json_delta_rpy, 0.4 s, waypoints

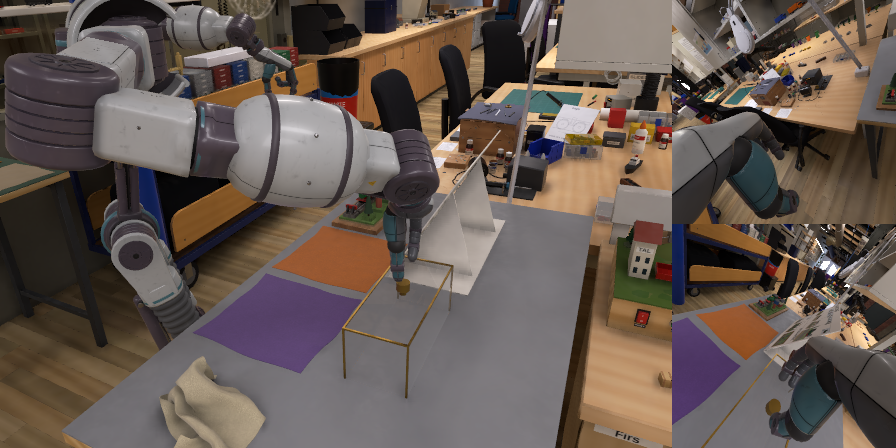R 354 -660 1032, -1 0 -100, 68 73 0, 53, tips 22 22 153, 33 95 154, 9 95 154. L 522 403 1128, 0 0 -100, -100 0 0, 35, tips 21 -20 153, 21 -96 155, 9 -54 93. Base. Camera -98 -1350 1506, 38 82 -44, 90 -44 -3

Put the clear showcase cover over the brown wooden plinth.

{"right": {"position": {"x": -1.1, "y": -3.6, "z": -1.1}, "rotation": {"roll": -0.3, "pitch": 0.1, "yaw": 0.0}, "grip": 0.47, "thumb": {"thumb_x": -0.1, "thumb_y": -1.6, "thumb_z": 0.5}, "index": {"index_x": 0.0, "index_y": 0.8, "index_z": 0.6}, "middle": {"middle_x": 0.0, "middle_y": 1.6, "middle_z": -0.2}}, "left": {"position": {"x": -0.5, "y": 0.3, "z": 0.2}, "thumb": {"thumb_x": -0.1, "thumb_y": 0.1, "thumb_z": 0.0}, "index": {"index_x": 0.3, "index_y": 0.0, "index_z": 0.0}, "middle": {"middle_x": 0.0, "middle_y": -0.2, "middle_z": -0.8}}, "base": {"forward": -0.1, "left": -0.1, "turn_left": 0.0}}
